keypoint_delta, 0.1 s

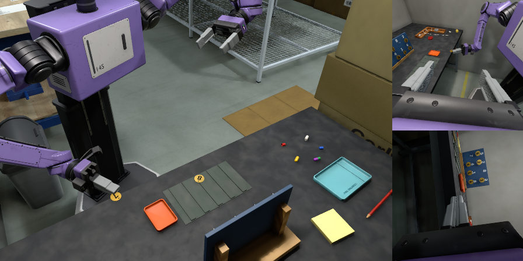R -232 700 558, 89 7 -45, 6 -100 -3, 0. L 53 414 904, -63 37 -68, -68 14 72, 94. Camera 1554, 1 65 76, 100 -1 0

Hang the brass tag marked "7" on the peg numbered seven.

R500494500500505500500496500 L500500500
